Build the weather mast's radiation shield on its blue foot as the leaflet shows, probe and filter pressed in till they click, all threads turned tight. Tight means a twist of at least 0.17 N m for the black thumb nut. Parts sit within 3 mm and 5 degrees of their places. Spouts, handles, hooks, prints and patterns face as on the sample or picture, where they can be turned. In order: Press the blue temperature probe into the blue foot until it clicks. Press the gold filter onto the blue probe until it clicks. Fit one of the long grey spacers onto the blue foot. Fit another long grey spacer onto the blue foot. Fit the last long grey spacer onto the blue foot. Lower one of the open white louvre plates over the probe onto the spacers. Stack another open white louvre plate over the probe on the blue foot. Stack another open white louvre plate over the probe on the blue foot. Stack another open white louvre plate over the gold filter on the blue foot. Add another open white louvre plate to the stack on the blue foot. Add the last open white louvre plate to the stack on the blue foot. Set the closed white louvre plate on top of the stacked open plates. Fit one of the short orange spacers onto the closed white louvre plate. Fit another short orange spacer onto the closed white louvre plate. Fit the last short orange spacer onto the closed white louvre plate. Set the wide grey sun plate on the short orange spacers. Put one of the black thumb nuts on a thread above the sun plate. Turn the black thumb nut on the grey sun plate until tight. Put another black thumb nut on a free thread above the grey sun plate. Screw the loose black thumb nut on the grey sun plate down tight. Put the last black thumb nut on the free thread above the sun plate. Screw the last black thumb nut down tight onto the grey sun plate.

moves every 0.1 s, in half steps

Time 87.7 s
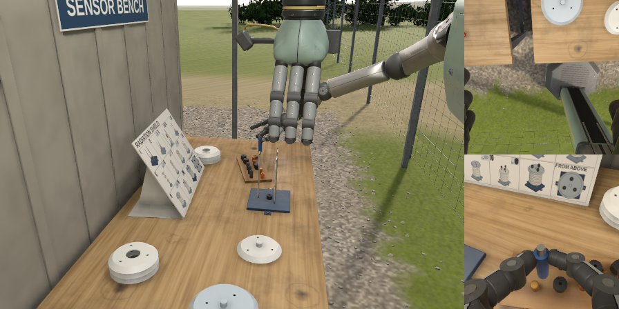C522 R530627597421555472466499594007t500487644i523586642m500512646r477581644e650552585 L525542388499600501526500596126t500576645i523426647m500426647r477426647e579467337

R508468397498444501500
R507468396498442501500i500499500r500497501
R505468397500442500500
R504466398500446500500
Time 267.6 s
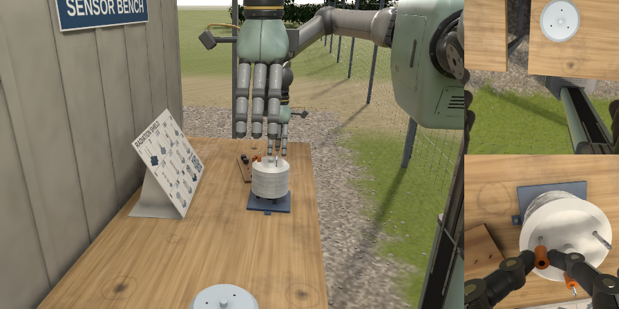C522 R540615550499600496485496401007t500486644i523579645m500512646r477582644e586514603 L511542394499600501515500599126t500576645i523426647m500426647r477426647e572467350

hold
hold
R503506500
R503516500
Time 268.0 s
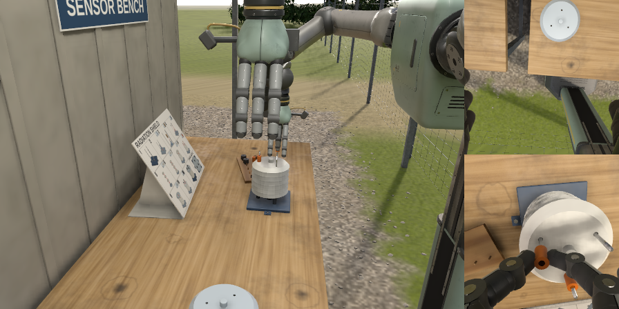C522 R540616550499600496485496401007t500486644i523579645m500512646r477582644e586515603 L511542394499600501515500599126t500576645i523426647m500426647r477426647e572467350

R503526500
R502530499
R503524500
R503514500
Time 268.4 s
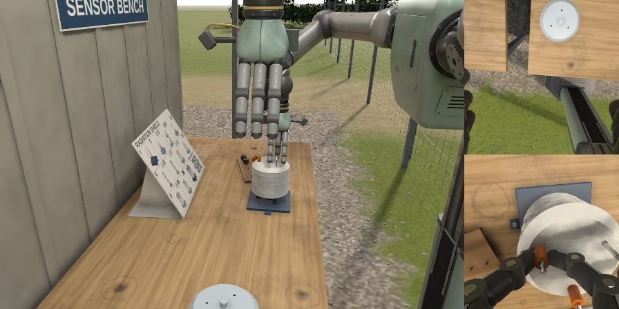C522 R540622550500600496485496401007t500486644i523579645m500512646r477582644e585517603 L511542394499600501515500599126t500576645i523426647m500426647r477426647e572467350

R503506500
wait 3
R501500502t500506498m500491497
R501502502t500501500m500499500
R503502500t500499500m500501500
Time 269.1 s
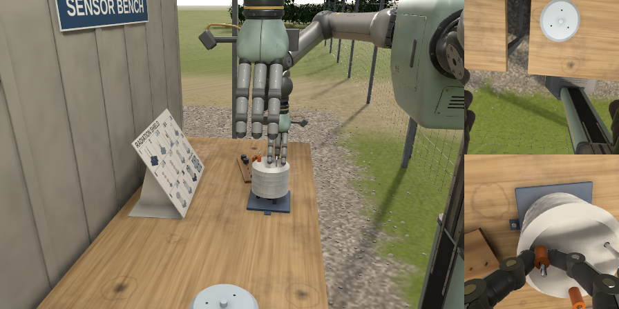C522 R540623550499600496485496401009t500486644i523579645m500513646r477582644e585518603 L511542394499600501515500599126t500576645i523426647m500426647r477426647e572467350

R503500500t500499500
R502488499t500499500m500500499
R501472502500498500500t500498500m500501500
R501452507500492500500t500495500m500503500
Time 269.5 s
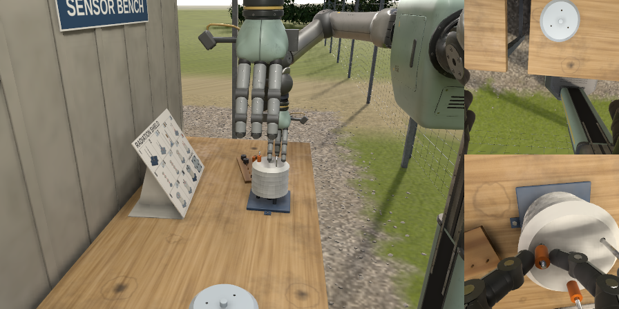C522 R540619551499600496487496401013t500484645i523579645m500515646r477582644e585517603 L511542394499600501515500599126t500576645i523426647m500426647r477426647e572467350

R500444518500486500500m500504500
R493454549500480500500t500497500e529476512
R486476578500474500500m500500499e532482512
R482496601503470500500m500495498
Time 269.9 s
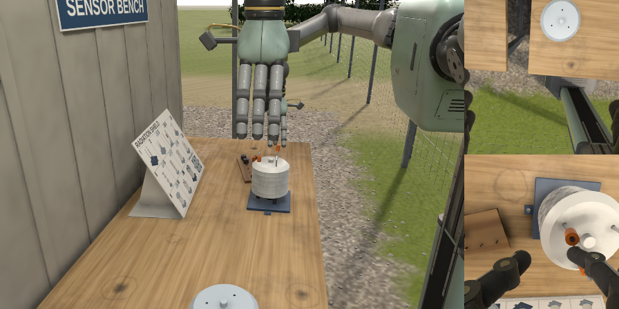C522 R537611562500600496504496400027t500481645i523579645m500526648r477582644e592513606 L511542393499600501514499599126t500576645i523426647m500426647r477426647e572468350

R483514614503468500500i500502499m500484496r500501499
R480526608500468500500t500499500i500512493m500495499r500511493
R481530602501466502500i500517489m500499500r500512492
R481536597503466500500i500517489m500501501r500513491
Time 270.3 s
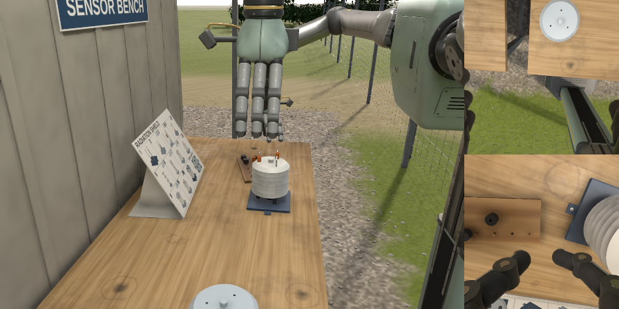C522 R533617586501600495528495404020t500480645i523591638m500518646r477591638e597514608 L511542395499600500515500599126t500576645i523426647m500426647r477426647e572467350

R481542594503466500500t500499500i500513491r500512491
R481546591501466502500i500508493r500509493e476510491
R483550590501468502500i500504496r500506495
R480552589503468503500i500503497r500503497
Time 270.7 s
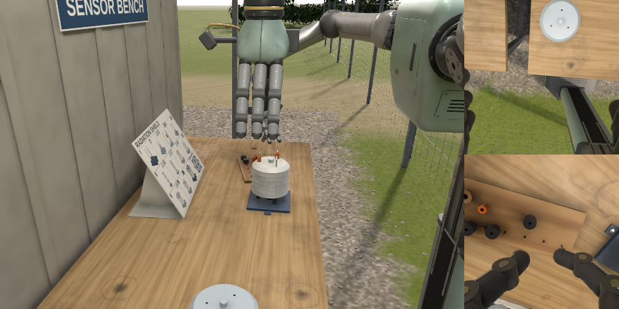C522 R528627606503600496550495414021t500479645i523598633m500519646r477601630e592517606 L511542394499600501515500599126t500576645i523426647m500426647r477426647e572468350

R483560587503470503500i500502498e460538482
R486564581501472502500e455552476
R488566572501476502500e448558471
R491564556501480502500
